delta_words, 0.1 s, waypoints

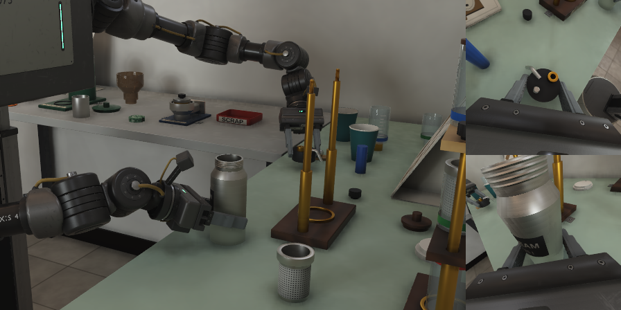R 5 408 968, 85 34 39, 42 0 -91, 65. L 191 409 1394, 4 72 -70, -100 0 -5, 59. Camera 454, 1 29 96, 100 -2 0

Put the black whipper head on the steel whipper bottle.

R right 0 tipleft 1 close 10 L left 15 up 30 near 40 tipaway 0 close 10
